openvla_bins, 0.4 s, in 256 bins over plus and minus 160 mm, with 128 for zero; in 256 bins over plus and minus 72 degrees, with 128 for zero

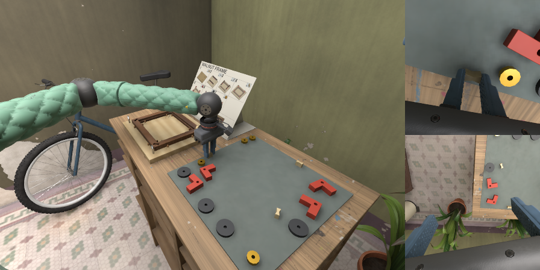R 320 -111 222, 3 84 54, -77 -33 55, 110. L 28 71 789, 2 84 54, -77 36 -52, 23. Base. Camera 519, -3 -84 -54

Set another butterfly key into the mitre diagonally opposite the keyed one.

128 128 128 128 128 128 255 114 94 116 128 127 127 0 128 128 128
